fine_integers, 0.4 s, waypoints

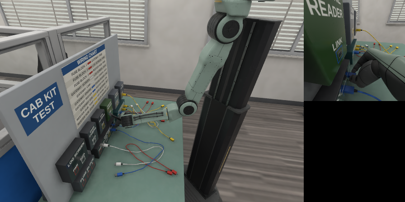R 445 -406 52, 35 -46 -82, -75 -65 4, 1, tips 19 42 148, 21 70 151, 8 54 75, -14 52 67. Base. Camera 742 466 816, -47 -70 -53, -84 54 4
44504,-40615,5226,25077,-11238,7636,81,1888,4202,14829,2138,6959,15058,804,5428,7534,-1354,5179,6731,0,0,0

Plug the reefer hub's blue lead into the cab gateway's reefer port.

45130,-41016,5049,25287,-10985,7761,0,2452,7875,13143,2949,3072,13039,801,5427,7547,-1352,5176,6739,20,0,2
